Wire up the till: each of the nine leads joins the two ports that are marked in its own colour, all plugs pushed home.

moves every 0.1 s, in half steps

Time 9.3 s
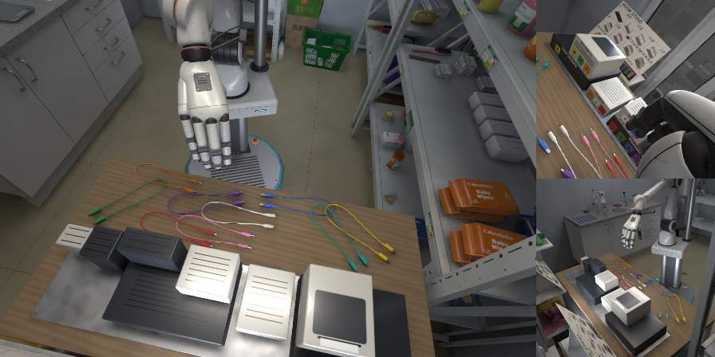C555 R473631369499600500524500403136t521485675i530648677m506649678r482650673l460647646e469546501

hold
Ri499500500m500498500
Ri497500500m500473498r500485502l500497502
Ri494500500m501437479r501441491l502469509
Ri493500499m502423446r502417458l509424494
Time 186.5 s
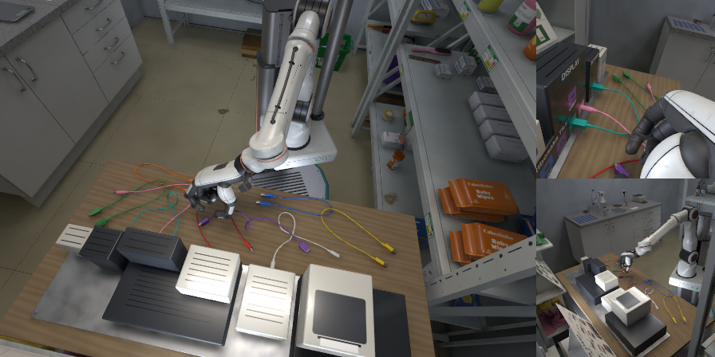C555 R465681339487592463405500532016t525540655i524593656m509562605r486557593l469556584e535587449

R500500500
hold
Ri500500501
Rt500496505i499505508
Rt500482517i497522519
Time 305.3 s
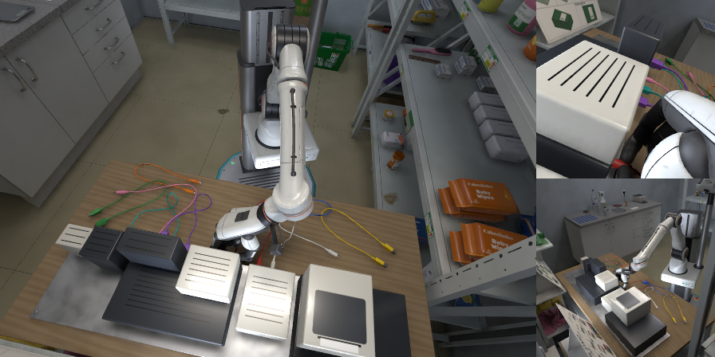C555 R484695310495596472402501520000t524552655i526578658m509564589r485561579l469559572e519595422

Rt500498500i500502500
R501500502t500498500i500502500
Rt500497500i500503500
Rt500492500i499510499m500498506r500498505l501498505
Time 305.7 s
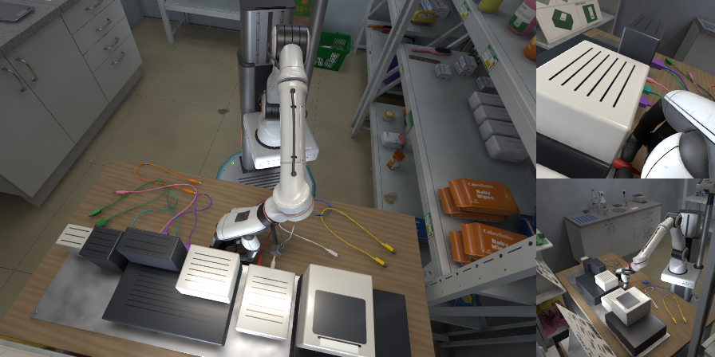C555 R485695310495596472402501520002t524550655i526581658m509564589r485561579l469559572e519595422

Rt501494500i499510499m500497510
Rt501497499i499506499m499498512r500497509l501497508
Ri499500500m499500509r500499506l500499505
Ri500499500m500501506r500501505l500500504
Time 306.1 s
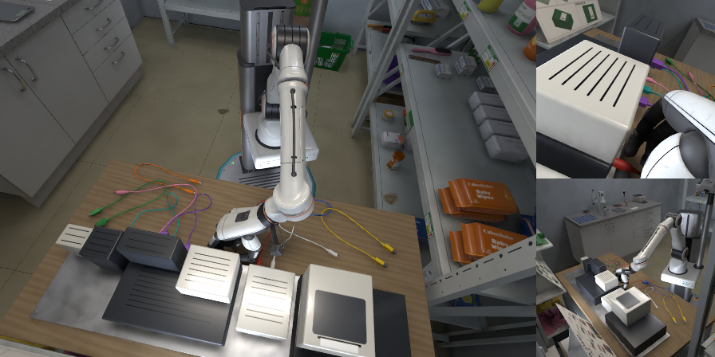C555 R485695310495596472402501520009t524545654i525589657m509561602r486558589l469556581e519595422

Ri500499500m500500503r500500503l501500502
R499496503t500497501i500502500m500500503r500500503l501500502
R501478516t500495501i500504500l501500502
R502458532m500501501r500499502l501500502
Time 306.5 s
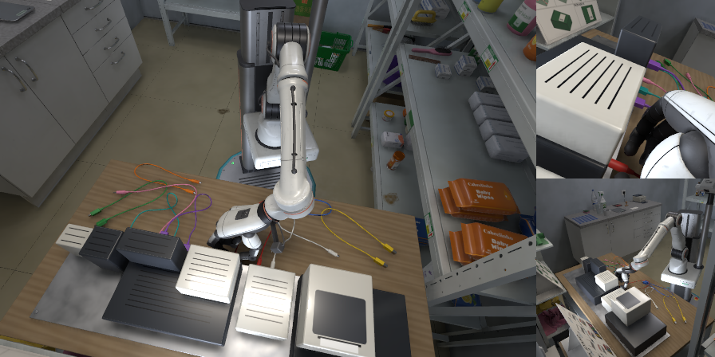C555 R485694311495596472402501520012t524543655i525591657m509561605r486559592l469556583e519594423

R493438548498504501500t500498500
R480432557498510501500r500499501
R462434562497516499500r500499501
R448444559497520499500
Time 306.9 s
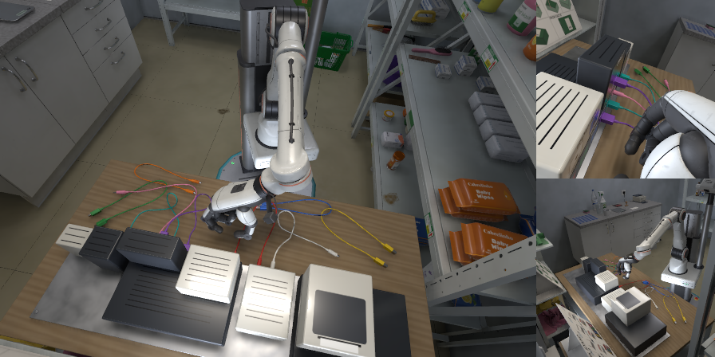C555 R479679324492595470404501528016t524541655i525593657m509562605r486557594l470556584e518590436

R431458556498522501500
R421470548498524501500
R411482540497526499500
R409488532497526499500
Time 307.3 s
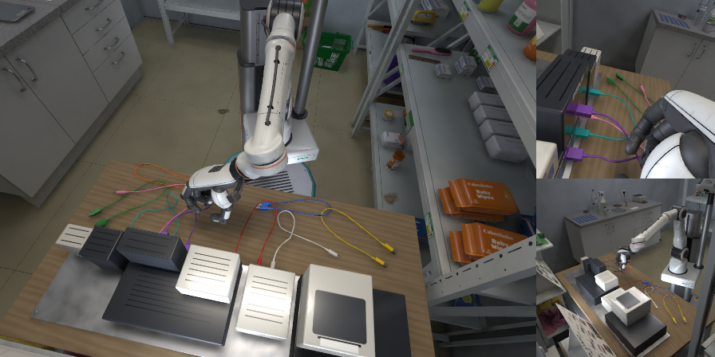C555 R462673334488594470410502544016t524541655i525593657m509562605r486557594l470556584e516588442

R404494528497526502500
R407496526497526502500
R406498525497528502500
R405500523495530503500
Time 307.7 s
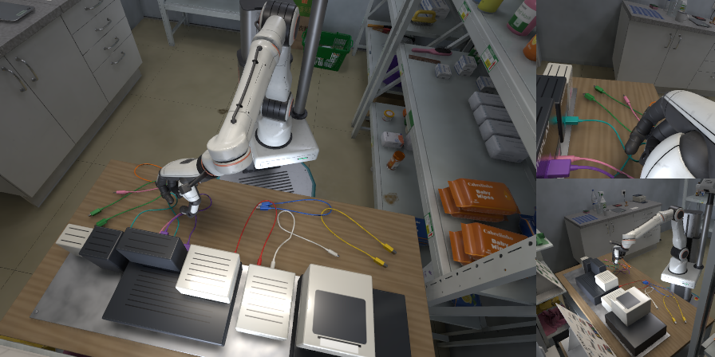C555 R441672339482594470421504561016t524541655i525593657m509562605r486557594l470556584e512589439

R407502523495528503500
R406502525497528502500
R406502522497528502500
R405506520495528503500
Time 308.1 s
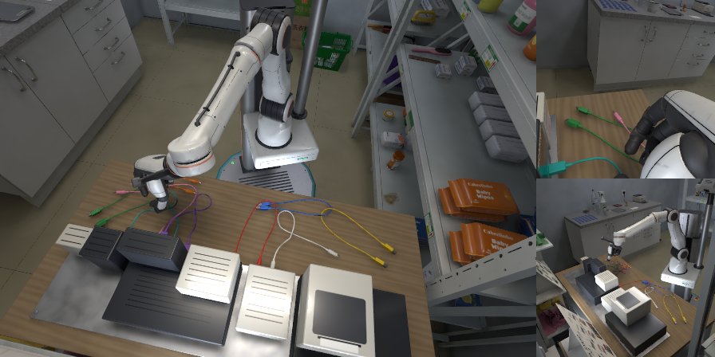C555 R420673344475593472435506576016t524541655i525593657m509562605r486557594l470556584e506591433

R407512516495526503500
R410520510497524502500
R412536498497522502500
R421552490497522502500
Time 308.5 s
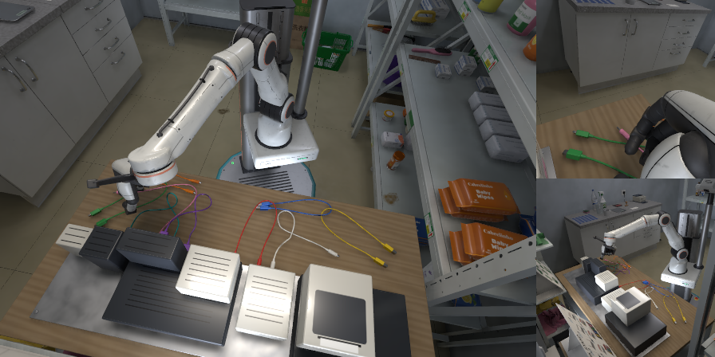C555 R402677345470592474447507585016t524541655i525593657m509562605r486557594l470556584e496597423

R433564482497520502500
R445568479497516502500
R464560486498510504500
R486544493498504504500
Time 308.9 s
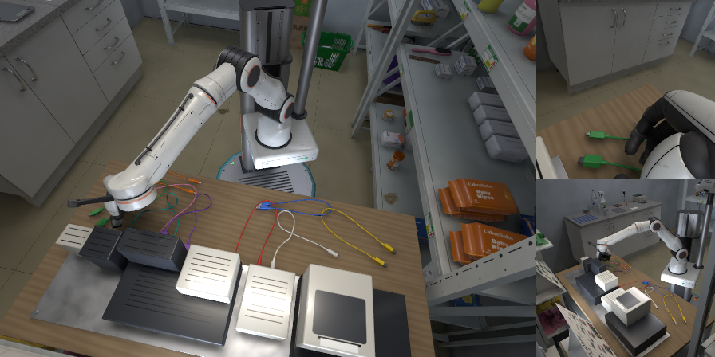C555 R389693342467591477459508591016t524541655i525593657m509562605r486557594l470556584e486607412

R499522498
R503504501498500501500
hold
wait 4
R504496502
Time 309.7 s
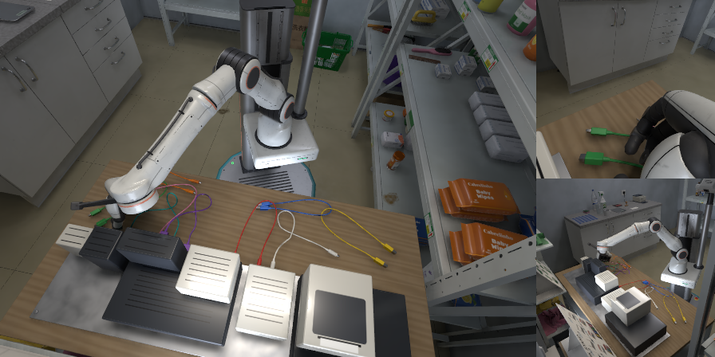C555 R389695342466591476459509591016t524541655i525593657m509562605r486557594l470556584e485608412

hold
R503498501
hold
hold
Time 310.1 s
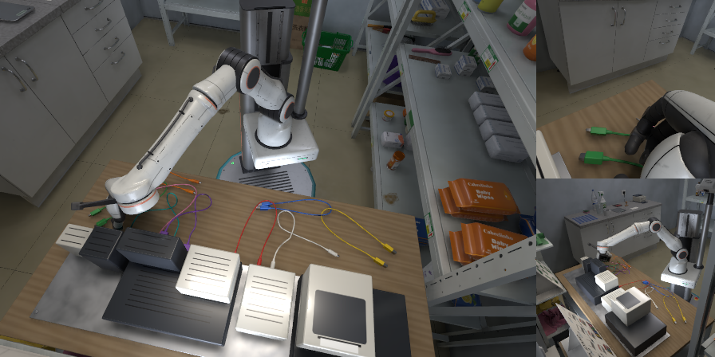C555 R389695342466591476459509591016t524541655i525593657m509562605r486557594l470556584e485608412

R482498498
R462502494501498497500
R450514493
R450522490501498497500
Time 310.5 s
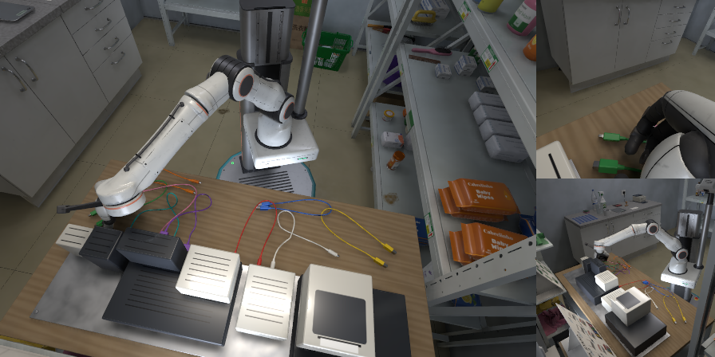C555 R381697340468592476458509590016t524541655i525593657m509562605r486557594l470556584e481612409

R468530492
R487532499
R499522503
R501512502i499500500
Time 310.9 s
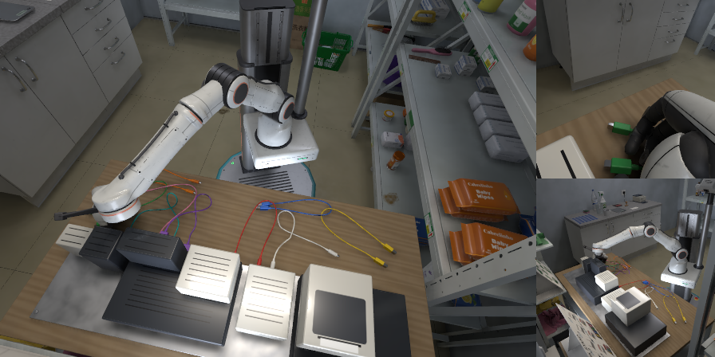C555 R378703339468592476458509590016t524541655i525593657m509562605r486557594l470556584e478617406

R501506502500500500500
hold
hold
hold
Rt500505500i501495500
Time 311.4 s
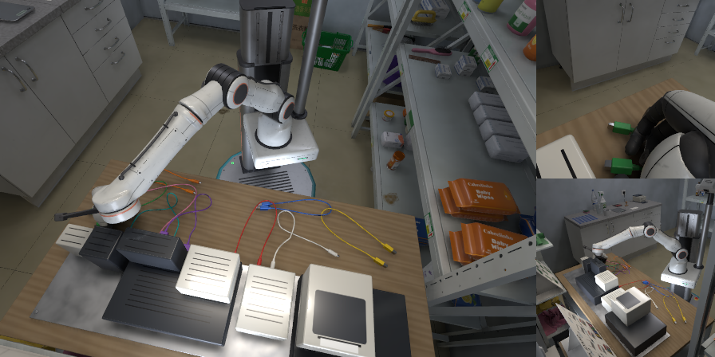C555 R378703339468592477458508590015t524541655i524592656m509562605r486557594l470556584e477617406

hold
hold
Rt500502500i500496501
Ri500496501
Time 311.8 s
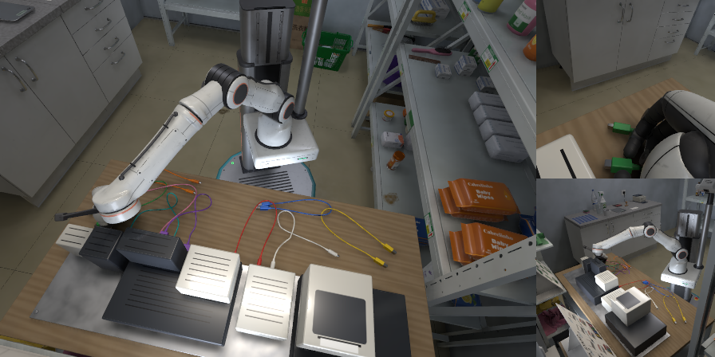C555 R378703339468592477458508590007t525546655i525587656m509562605r486557594l470556584e477617406

Rt500502500i500496501
Rt500503500i500495500
Rt500499500i500499500
Rt501504497i501496497m500500498r500500498l500500499
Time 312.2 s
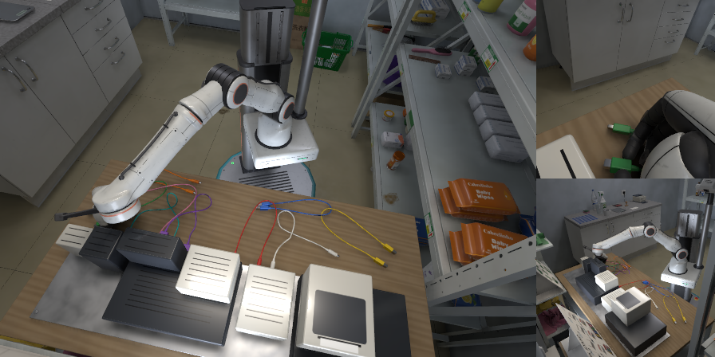C555 R378703339468592477458508590005t524547655i525584657m509562605r486557594l470556584e477617406

Rt501510495i502491495m500499495r500500496l500500496
R503500501t501515493i502487493r500500496l501500496
Rt501509496i501493497m500500495r500500496l501501496
Rt500506498i500496500m500500495r500500496l501501496
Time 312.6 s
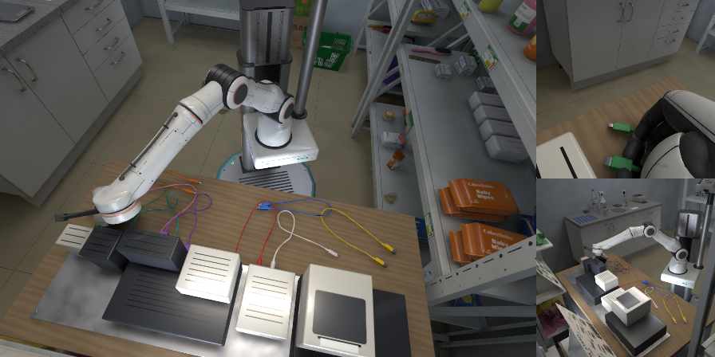C555 R378704339469592476458509590002t525548654i526581655m509562599r486557589l470556579e477617406

Rr500501496
Rm500500496r500501496l500501497
Rm500500496r500501496l500501497
hold
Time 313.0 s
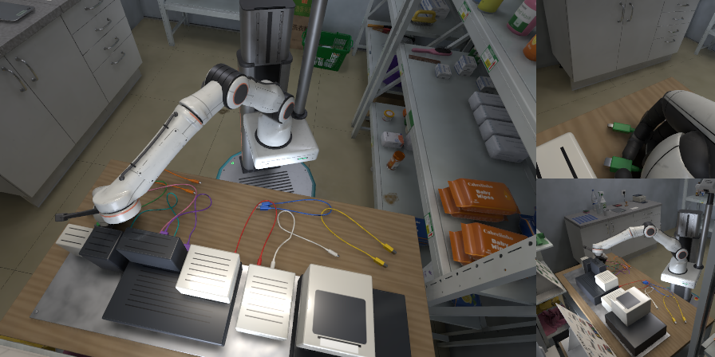C555 R378704339469592476458509590003t524548655i526582656m509562594r486558584l470558576e477617406

R503486505t501510496i501493497m500501497r500501497l500501497
R504460509t502516493i502488494r499502498
R504430514497494502500t502512494i502490495m500501497r499502498l500501498
R507414517493486507500t502514494i502489495m500502498r499502498
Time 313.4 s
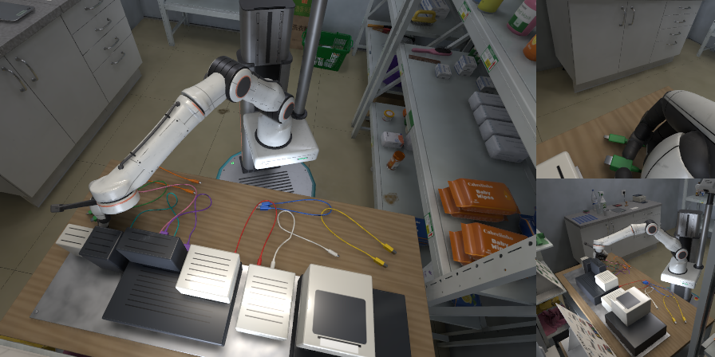C555 R379694341468591474455509589002t525549654i526582656m509563590r486560581l469559573e479613409

R509406521489480512500t502514493i503487494r500502498
R513408523487476516500t502517492i503485493
R513412523486472519500t502520490i503482491
R513416520486472519500t503523489i503480489
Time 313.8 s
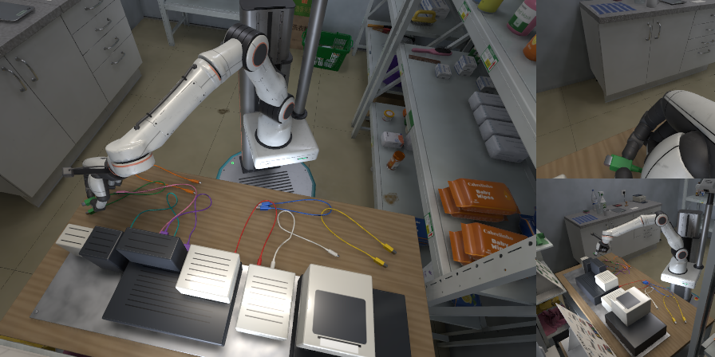C555 R380677344464585461440511579003t524549654i526581656m509564589r486561580l469559572e490599424

R513414520485472517500t504525487i505478487
R514416522485472517500t504528485i505475485
R513412523486472519500
R514414522486472519500
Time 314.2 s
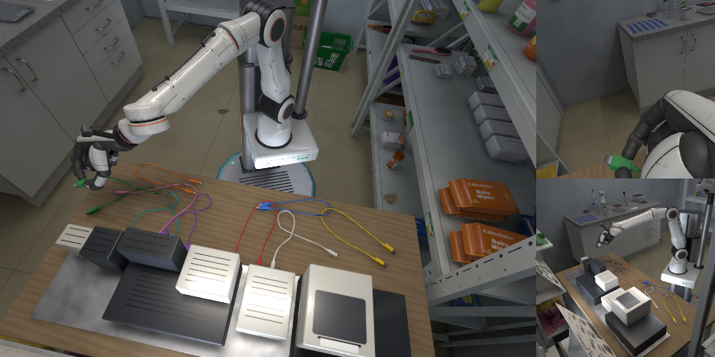C555 R383656347464573443421509561002t525550655i526582656m509564589r486561580l469559572e501590441

R513416520485472517500
R513416520485472517500
R512414518485472517500
R515414519485472517500
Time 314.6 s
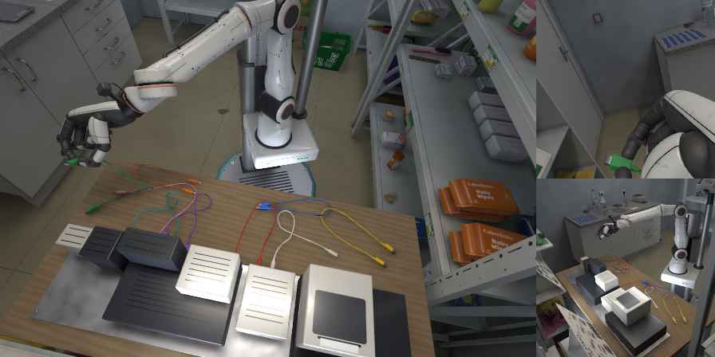C555 R386639350468563429410504544002t525550655i527582656m509564589r486561580l469559572e512587454

R517410518488478515500
R521402517494486506500
R526398514498492501500
R529396512t503525486i504477486m500500499
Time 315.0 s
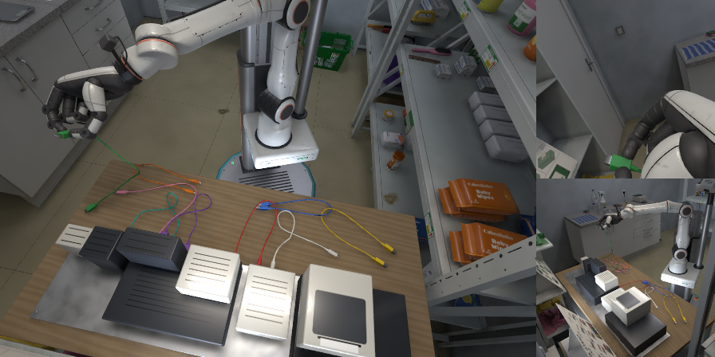C555 R390618353473557423406500533002t525550655i527582656m509564589r486561580l469559572e519586462

R533400509502496499500t503527484i504475484
R536396507502494499500
R540400502502494499500i505475485
R547402498
